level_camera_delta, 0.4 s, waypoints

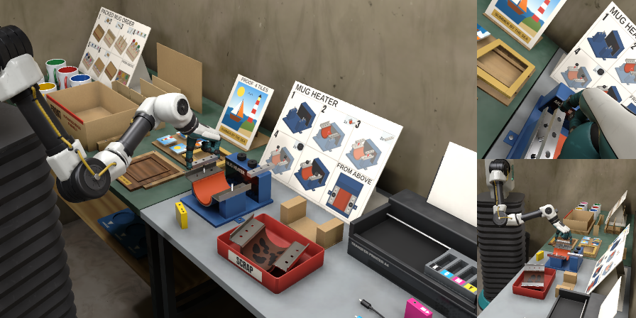R -101 828 1517, 0 100 0, 78 0 62, 59, tips 15 -4 125, 15 96 126, 6 45 63, -10 42 56, -22 42 51. Base. Camera 952, 0 48 88, 100 0 0

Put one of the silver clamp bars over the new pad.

R500504501500499500485t501525501i501475501m500500500r500500500l501499501 B500500500
